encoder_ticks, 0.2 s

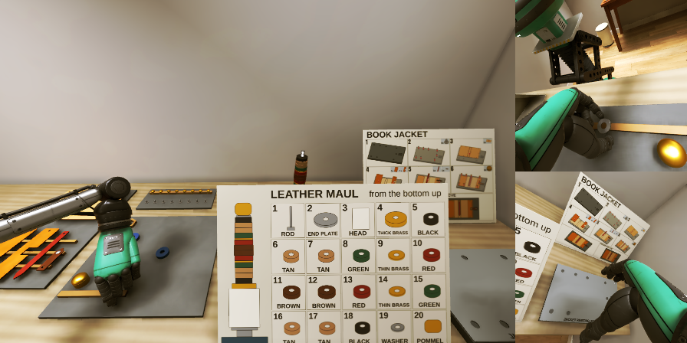R joints 88 110 -54 128 -92 79 -144, 379 -425 251, 0 0 -100, 97 -26 0, 96, tips 15 -12 123, 21 106 124, 4 106 125, -13 107 122, -28 104 102. L joints 78 64 -79 90 109 -110 -115, 388 345 23, -10 15 -98, 84 54 0, 20, tips 15 -23 124, 15 -71 125, 6 -43 74, -10 -40 66, -22 -39 59. Torso joints 228. Base. Camera 158 6 464, 87 6 -49, 7 -100 -1
3055,3298,1429,3504,999,2941,410,96,15,-12,123,21,106,124,4,106,125,-13,107,122,-28,104,102,2935,2779,1152,3069,3287,796,736,20,15,-23,124,15,-71,125,6,-43,74,-10,-40,66,-22,-39,59,228,0,0,2048

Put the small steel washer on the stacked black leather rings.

3055,3297,1429,3503,999,2942,411,96,15,-12,123,21,106,124,4,106,125,-13,107,122,-28,104,102,2934,2779,1152,3068,3287,796,735,15,15,-26,124,15,-68,125,6,-43,74,-10,-40,65,-22,-39,58,228,0,0,2048
